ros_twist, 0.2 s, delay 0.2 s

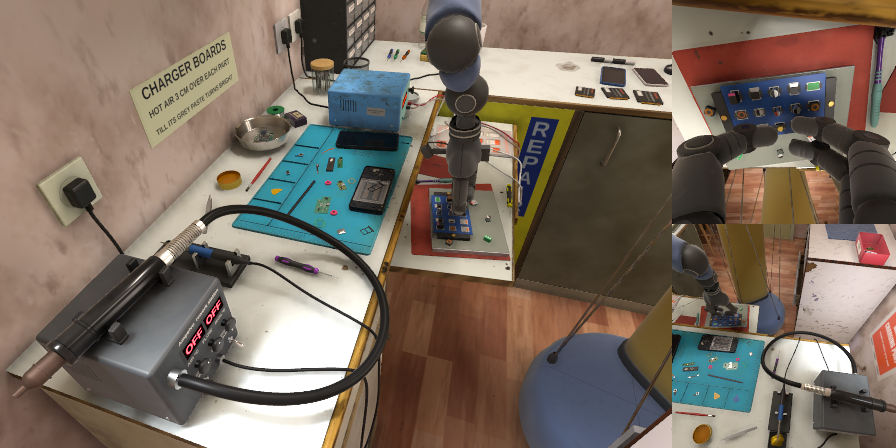R 474 -361 809, -14 2 -99, -59 -81 6, 13, tips 0 -19 158, 15 18 161, -15 17 160. Base. Camera 943 228 1382, -21 -72 -66, -95 31 -4

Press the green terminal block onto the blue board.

twist: {linear: {x: -0.005, y: 0.058, z: 0.003}, angular: {x: -0.10, y: -0.07, z: -1.39}}
gripper: {position: 0.014}
thumb: {thumb_x: 0.000, thumb_y: 0.000, thumb_z: 0.000}
index: {index_x: 0.000, index_y: 0.000, index_z: 0.000}
middle: {middle_x: 0.000, middle_y: 0.000, middle_z: 0.000}
cmd_vel: {linear: {x: 0.000, y: 0.000}, angular: {z: 0.00}}
